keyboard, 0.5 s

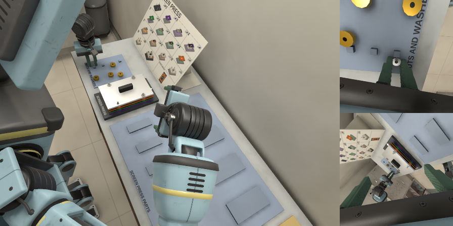R 35 530 363, -22 73 65, -20 62 -76, 110. L -291 772 767, 0 100 0, -94 0 -33, 16. Base. Camera 1631, 9 83 55, 99 -10 0

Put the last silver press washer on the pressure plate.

L> d29 r42 s46 x1
